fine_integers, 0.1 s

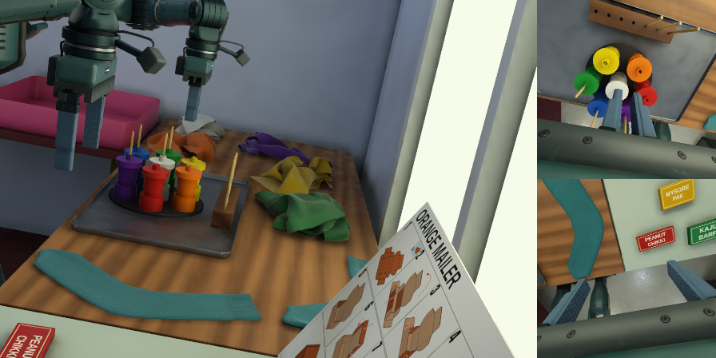R 378 -381 1033, 0 0 -100, 0 -100 0, 110. L 452 194 985, -1 -1 -100, 1 -100 1, 14. Base. Camera 610 -1281 1292, 2 96 -27, 98 4 18
37763,-38070,103303,31415,-10,11,11000,45196,19383,98530,31331,190,-112,1353,0,0,0

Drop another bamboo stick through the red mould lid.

37792,-38068,103274,31416,-7,-3,11000,50382,18242,97817,31338,206,-85,1353,18,-1,-2
